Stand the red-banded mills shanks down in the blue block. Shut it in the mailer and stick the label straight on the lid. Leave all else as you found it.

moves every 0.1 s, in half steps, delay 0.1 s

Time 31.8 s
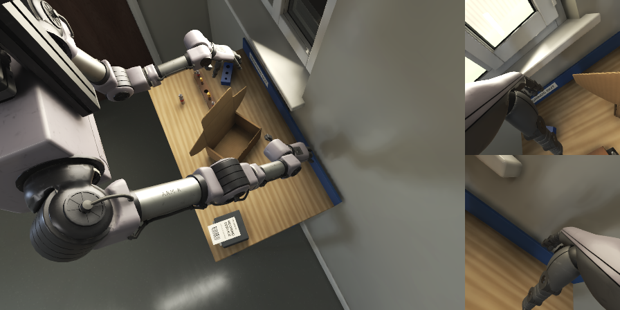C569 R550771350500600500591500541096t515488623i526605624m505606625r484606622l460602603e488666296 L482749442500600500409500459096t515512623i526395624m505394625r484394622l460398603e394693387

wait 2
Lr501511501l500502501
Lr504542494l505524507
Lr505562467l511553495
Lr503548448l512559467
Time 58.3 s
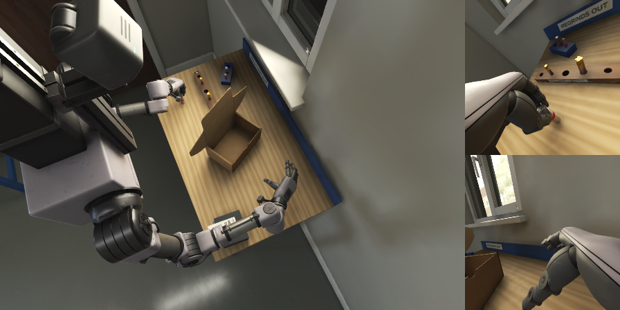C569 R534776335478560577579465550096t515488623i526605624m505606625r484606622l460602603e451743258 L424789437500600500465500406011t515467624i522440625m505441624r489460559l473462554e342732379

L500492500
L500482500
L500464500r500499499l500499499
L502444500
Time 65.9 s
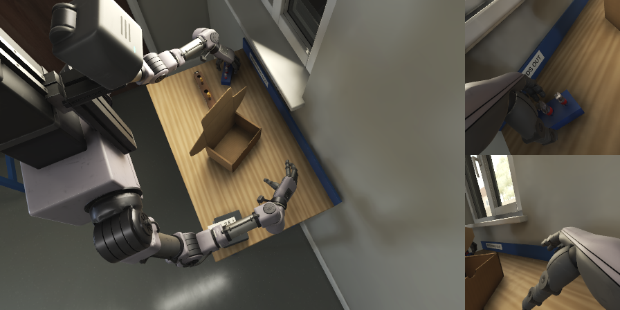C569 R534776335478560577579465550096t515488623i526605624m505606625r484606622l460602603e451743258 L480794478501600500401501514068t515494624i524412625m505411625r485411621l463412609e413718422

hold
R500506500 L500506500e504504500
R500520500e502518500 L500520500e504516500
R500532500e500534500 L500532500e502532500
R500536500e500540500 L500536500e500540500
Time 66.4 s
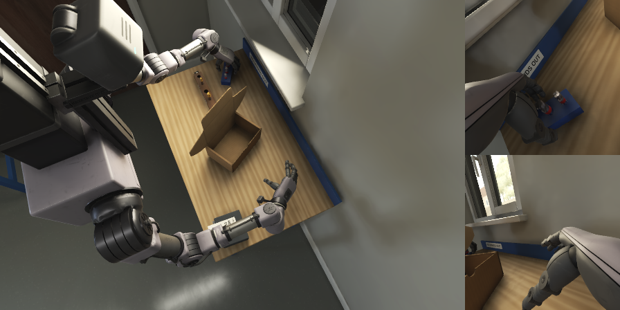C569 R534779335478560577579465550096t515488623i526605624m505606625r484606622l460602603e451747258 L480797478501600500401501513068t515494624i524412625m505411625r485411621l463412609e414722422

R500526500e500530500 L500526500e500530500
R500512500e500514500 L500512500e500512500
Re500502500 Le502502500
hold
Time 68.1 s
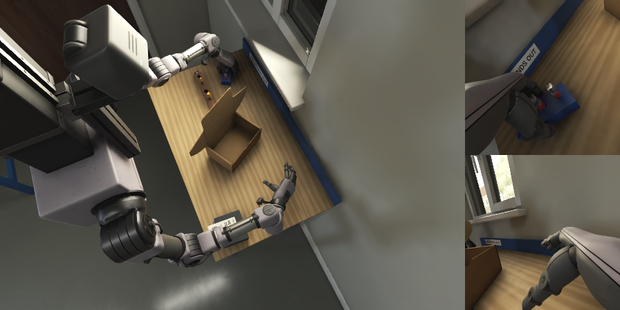C569 R534783335478560577579465550096t515488623i526605624m505606625r484606622l460602603e451750258 L480802478500600499401500513045t515485624i523424626m505425625r487425622l466425609e414725422

Lt503465491i499516497m500507498r500503499
Lt504453482i498522493m500510496r500505499
Lt504455483i498523493m500511496l500502500
Lt504454482i498526492m500514496l500503500
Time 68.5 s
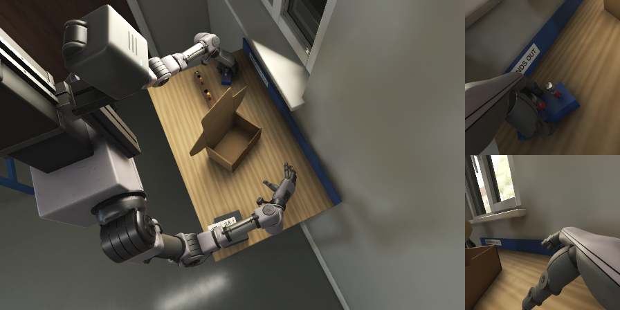C569 R534784335478560577579465550096t515488623i526605624m505606625r484606622l460602603e451750258 L480802478500600499401500513042t516482624i523425625m505425625r487425621l466426609e414725422

L500498500m500515496r500506499l500503500
L498492500l500503500
L498482500l500503500
L502464502
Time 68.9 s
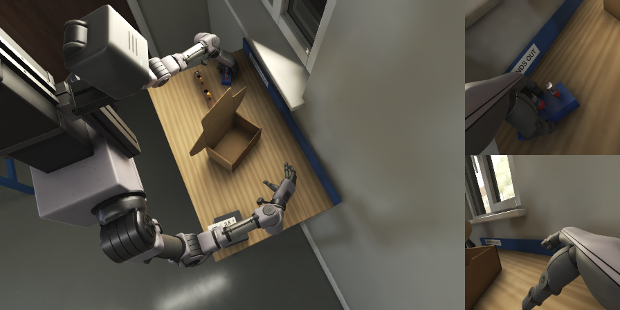C569 R534784335478560577579465550096t515488623i526605624m505606625r484606622l460602603e451750258 L480801478499600499401500513042t516482625i523425625m505425625r487426621l466427610e413726422

L504446504
L504424502500496500500
L504410498500492500500
L506400492500484500500
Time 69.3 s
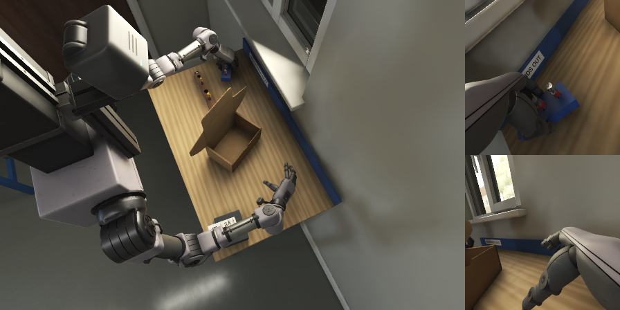C569 R534783335478560577579465550096t515488623i526605624m505606625r484606622l460602603e451750258 L480791478500600499401500512042t516482625i523425625m505425625r487426621l466427610e407728422

L509394487500476500500
L511392485500474500500
L513394485500472498500
L515394485500472500500
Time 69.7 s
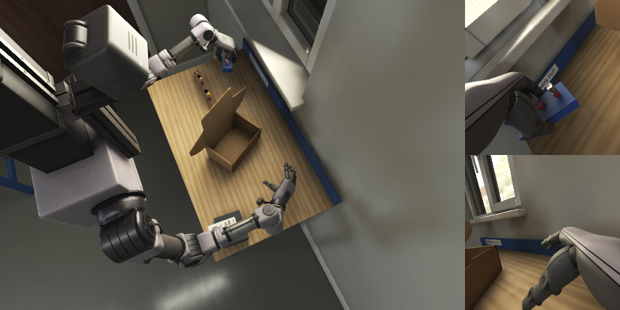C569 R534784335478560577579465550096t515488623i526605624m505606625r484606622l460602603e451750258 L482767475499600500400499494042t516482625i523425625m505425625r487426621l466427610e397729424

L517392485500472500500
L521394485500472500500
L521396485498472500500
L525398487498472500500
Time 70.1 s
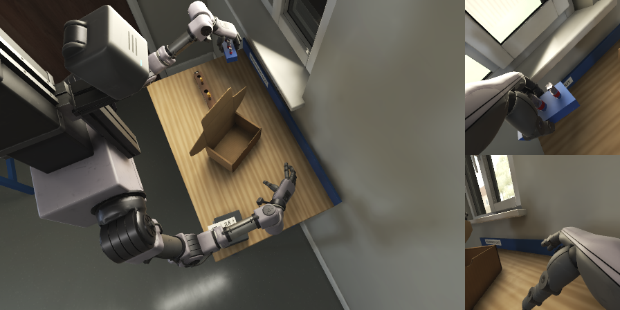C569 R534784335478560577579465550096t515488623i526605624m505606625r484606622l460602603e451750258 L486744471500600500404500473042t516482625i523425625m505425625r487426621l466427610e402727424

L529396488500472500500
L531404488500474500500
L529412488500476500500
L524428491500480502500
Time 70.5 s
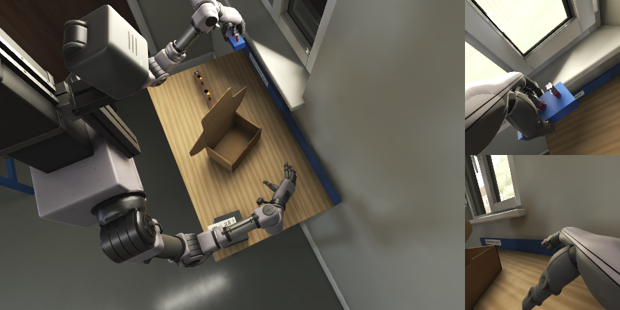C569 R534784335479560577579465550096t515488623i526605624m505606625r484606622l460602603e451750258 L491726469500600500410500456042t516482625i523425625m505425625r487426621l466427610e414724423

L520442493500484502500t503454481
L514460495500490500500
L508474498500494500500
L504488500
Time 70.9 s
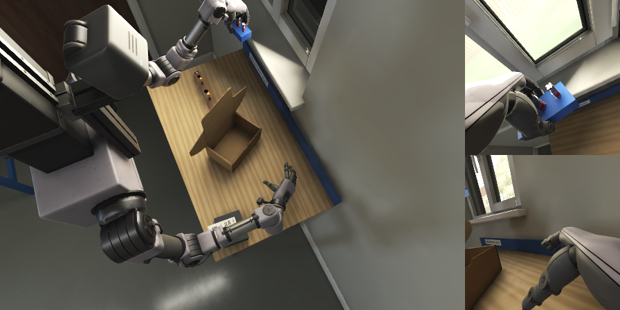C569 R534783335479560577579465550096t515488623i526605624m505606625r484606622l460602603e451750258 L495713467500600499417500445041t515482624i523425625m505425625r487426621l466427610e426720420

hold
hold
hold
B499498500
B496490500
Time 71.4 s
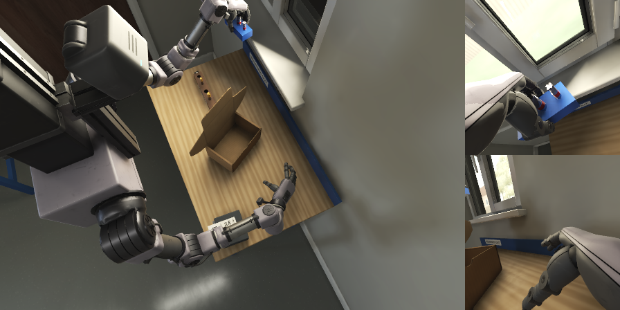C569 R534784335478560577579465550096t515488623i526605624m505606625r484606622l460602603e451750258 L495712467500600499417499444041t515482624i523425625m505425625r487426622l466427610e428719419

B492480500
B488469500
B485460500
B482452500
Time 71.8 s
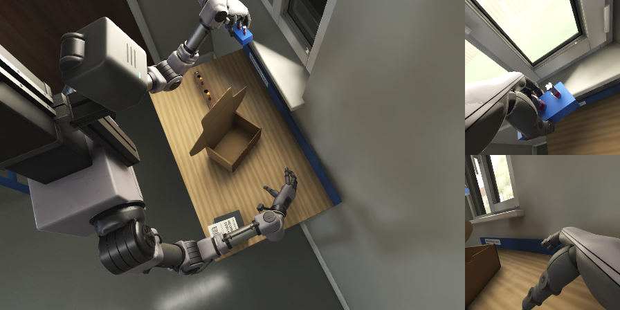C569 R535784325478560577579465550096t515488623i526605624m505606625r484606622l460602603e452750245 L496712456500600499417499444041t515482624i523425625m505425625r487426622l466427610e429719406

B479446500
B477442500
B476439501
B476438501
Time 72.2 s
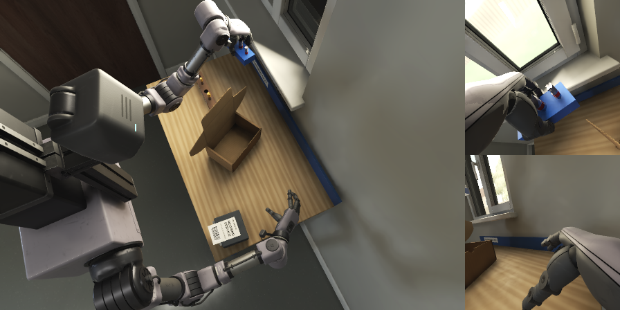C569 R536784299478560577579465550096t515488623i526605624m505606625r484606622l460602603e453750218 L497712431500600499417499444041t515482624i523425625m505425625r487426622l466427610e430719380

B477440500
B478443500
B479447500
B481453500
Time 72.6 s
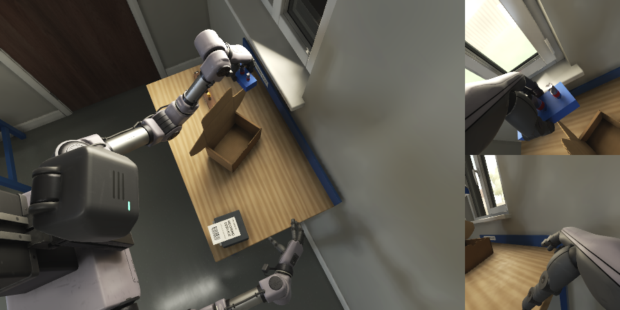C569 R537784272478560577579465550096t515488623i526605624m505606625r484606622l460602603e455750192 L498712403500600499417499444041t515482624i523425625m505425625r487426622l466427610e431719353

L500496502 B485461500
B489471500
B493481500
B496491500
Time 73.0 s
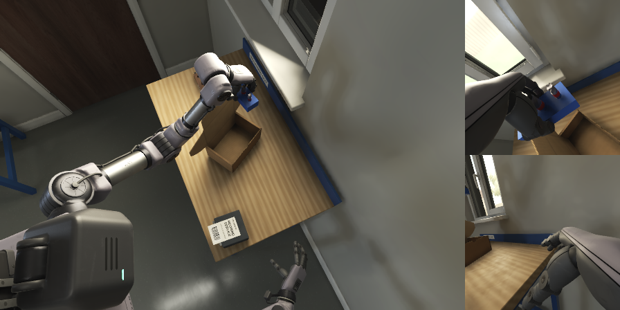C569 R538784254478560577579465550096t515488623i526605624m505606625r484606622l460602603e455750177 L499712386500600499417499444041t515482624i523425625m505425625r487426622l466427610e432719338

hold
hold
hold
hold
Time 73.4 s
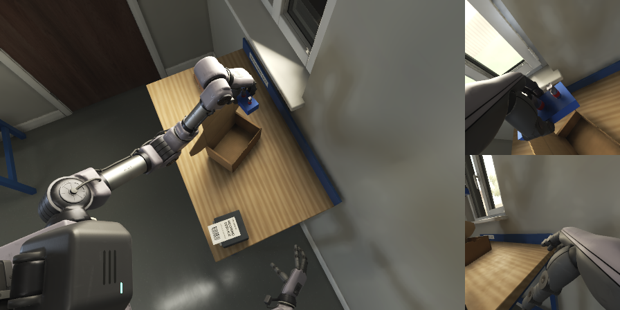C569 R538784254478560577579465550096t515488623i526605624m505606625r484606622l460602603e455750177 L499712385500600499417499444041t515482624i523425625m505425625r487426622l466427610e432719338

hold
hold
L502500498500496500500
L502506496500492500500
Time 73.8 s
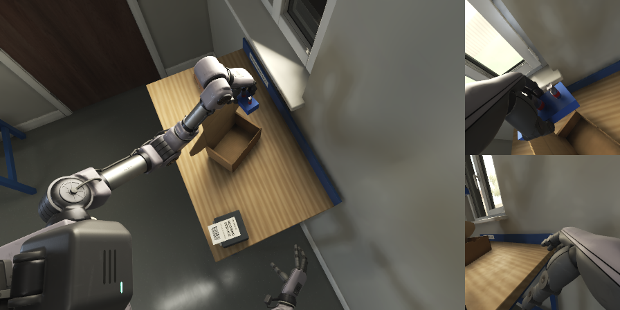C569 R538784254478560577579465550096t515488623i526605624m505606625r484606622l460602603e455750177 L499712385500600499417499444041t515482624i523425625m505425625r487426622l466427610e432719337

L503514490500486500500
L505520486500478500500
L509530481500468500500
L511538477500462500500
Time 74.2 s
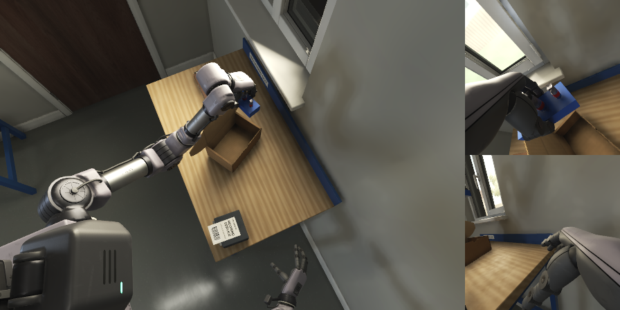C569 R538784254478560577579465550096t515488623i526605624m505606625r484606622l460602603e455750176 L500716383500600499426499433041t515482624i523425625m505425625r487426622l466427610e434723331

L509544473502456500500
L509544473502454502500
L507546476500454502500
L505544480500454500500
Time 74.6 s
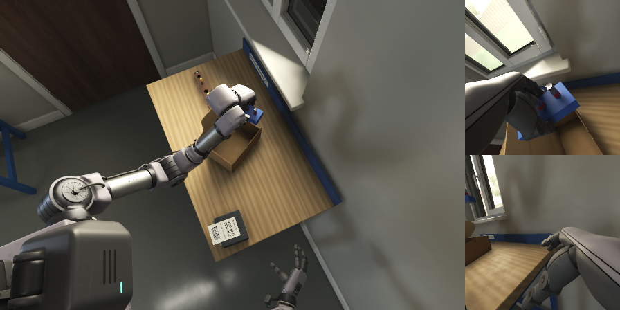C569 R538784253478560577579465550096t515488623i526605624m505606625r484606622l460602603e455750176 L502726377500600499451499413041t515482624i523425625m505425625r487426622l466427610e439729317

L503546482500454500500
L499546484500456500500
L497546486502454500500
L493546490502454502500
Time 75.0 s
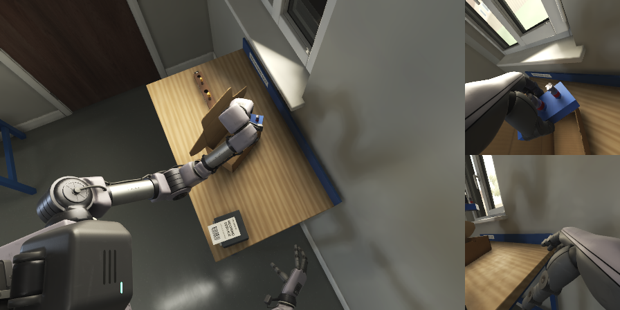C569 R538784253478560577579465550096t515488623i526605624m505606625r484606622l460602603e455750176 L502737373501600499484499401041t515482624i523425625m505425625r487426622l466427610e441731309

L490548495500454502500
L486546499500454500500
L482546503500454500500
L480548505500454500500
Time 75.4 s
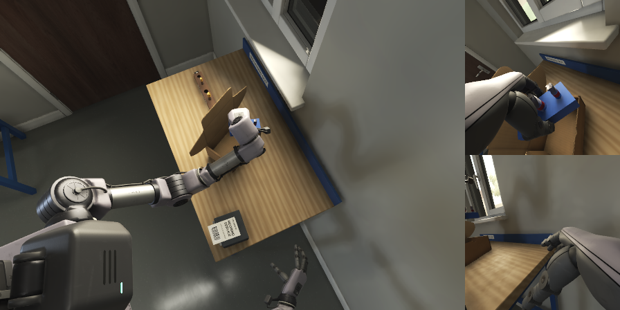C569 R538784254478560577579465550096t515488623i526605624m505606625r484606622l460602603e455750177 L499748372500600500519500402041t515482624i523425625m505425625r487426622l466427610e441732306

L476546509500454500500
L476544509500454500500
L476544509500456500500
L478542509500460500500
